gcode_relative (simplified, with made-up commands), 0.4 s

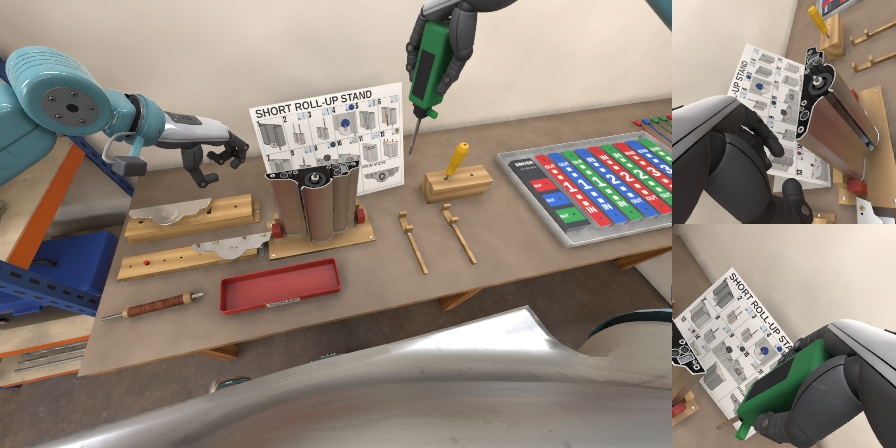R 471 -253 427, 0 0 -100, 95 31 0, 36, tips 15 20 124, 24 71 125, 6 71 125. L 487 102 289, 1 -2 -100, -55 84 -3, 16, tips 17 -24 106, 17 -67 108, 6 -43 74. Base. Camera 119 -17 624, 53 -13 -84, -24 -97 0

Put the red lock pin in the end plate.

T1 G91 G1 X0.0 Y0.0 Z0.0 A0.0 B0.0 C0.0 S20.8
T2 G91 G1 X3.6 Y83.6 Z-36.3 A0.4 B0.0 C16.6 S13.2
T2 M100 (thumb) 1.1 -4.7 0.1
